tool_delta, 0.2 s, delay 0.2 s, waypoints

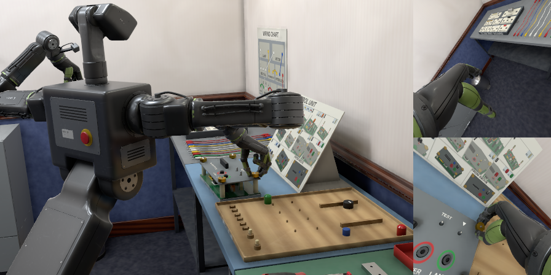R 132 496 1452, -1 100 1, 97 0 23, 17, tips 15 30 124, 24 62 125, 6 63 126, -10 43 56, -22 42 51. L -535 258 1851, 0 100 -1, -31 -1 -95, 96, tips 15 12 123, 21 -106 124, 4 -106 125, -13 -107 122, -28 -104 102. Base. Camera 579, -1 25 97, 100 5 0

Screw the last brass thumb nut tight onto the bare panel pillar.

R499501498498499580486t501513496i499494498m499490496r500499501l501500501 L500500500 B500500500
